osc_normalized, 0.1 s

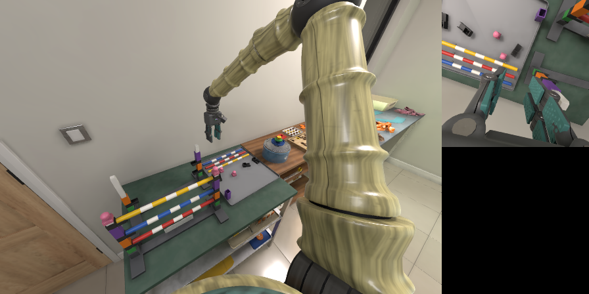R 768 -374 311, 0 1 -100, -11 99 1, 41. Base. Camera 126 -46 744, 71 -41 -57, -51 -86 0

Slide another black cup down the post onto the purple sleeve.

[-0.009, -0.122, -0.078, 0.000, 0.000, 0.000, 0.26, 0.000, 0.000, 0.000]
